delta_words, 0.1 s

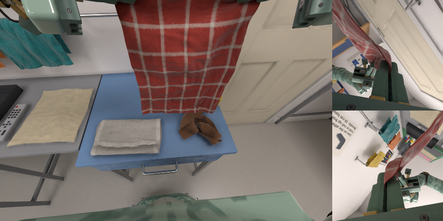R 127 54 269, -91 25 33, -4 74 -67, 2. L -59 52 257, 84 25 49, -16 -75 65, 2. Base. Head -5 55. Camera 1282, 0 82 57, 100 0 0

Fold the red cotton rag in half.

R right 0 tipaway 0 close 2 L left 1 tipaway 0 close 2 B500500500
